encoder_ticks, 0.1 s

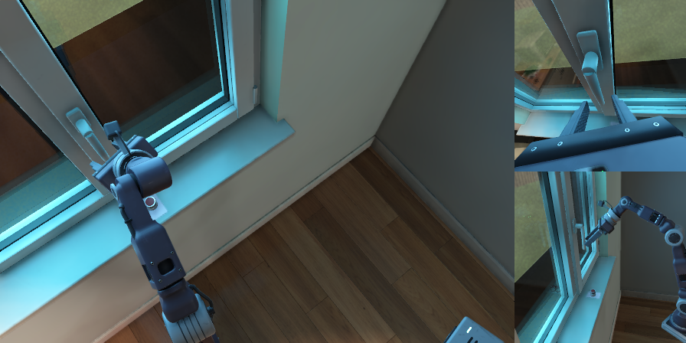R joints -15 13 12 54 15 70 -23, 547 224 362, 47 55 -69, 76 -65 0, 50. Camera 151 -76 1198, 39 -1 -92, -2 -100 0
1880,2202,2184,2658,2221,2849,1782,50

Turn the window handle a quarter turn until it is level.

1857,2228,2185,2676,2205,2805,1789,36
